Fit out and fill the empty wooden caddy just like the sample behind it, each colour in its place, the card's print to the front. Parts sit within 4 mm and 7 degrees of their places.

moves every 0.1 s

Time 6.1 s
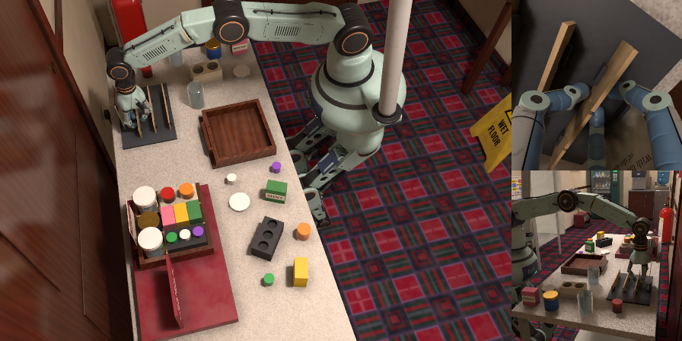C556 R400805510499600500403500478021t500482647i516510647m484509647e482716523

Rt500505500i495497500m505497500
Rt500505500i495497500m505497500
Rt500505500i495496500m505497500
Rt500505500i494496499m505497500
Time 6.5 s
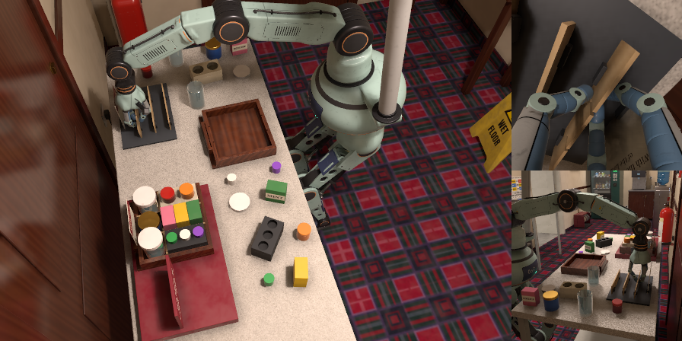C556 R400805510499600500403499478011t500487647i513508648m490506647e482716523

Rt500500499i494495499m505497500
Rt500500499i493495498m505497499
Ri493494498m505497499
Rt500502499i497496498m502498499
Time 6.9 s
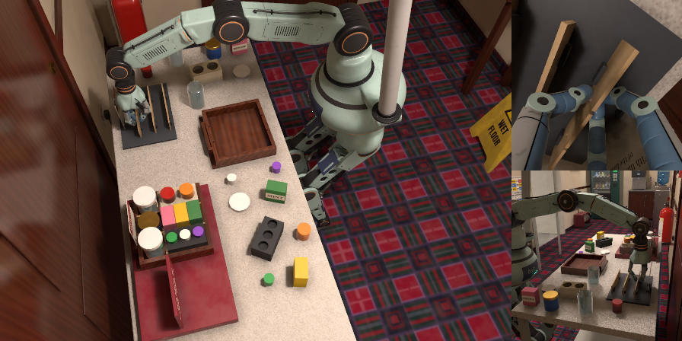C556 R400805510499600500403499478004t500487647i506506647m493504647e482716523

Rt500508496i492493494m509495494
Rt500514493i486489489m516491489
Rt500515492i484489488m518490487
R500499500t500511495i488492492m514492491
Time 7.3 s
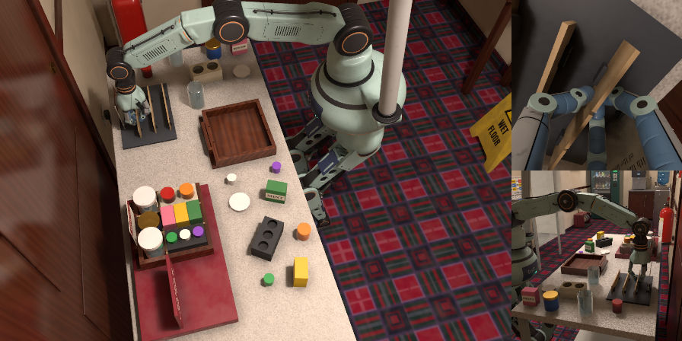C556 R400805510499600500403500478001t500489646i505504646m494504646e482716523

R500493500
R501485500
R506474498
R513465496
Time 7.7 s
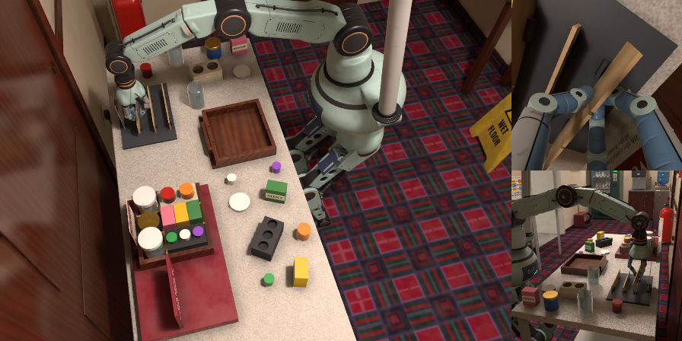C556 R402797509499600500403499477001t500489646i505504646m494504646e484711523

R529464492501499500500
R546470487t500512493i486491490m516491489
R556479484501499500500t500511494i487491491m515491490
R560487484502499499500t500513493i485490489m517490488
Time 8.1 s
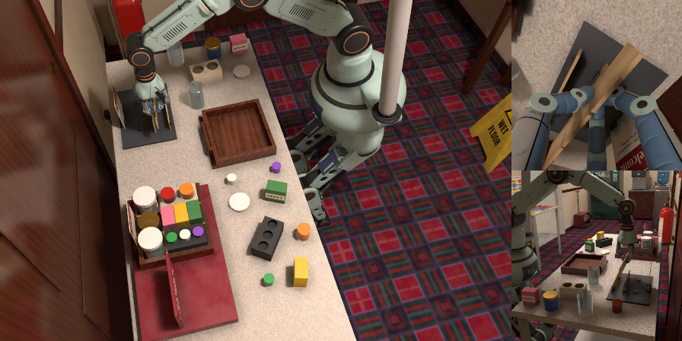C556 R422786503498600502403499476000t500489646i505504646m494504646e496686521

R560491484502500499500t500514492i483489487m519489486
R561492483502500499500t500515492
R561493483502499499500
R562493483i483489487
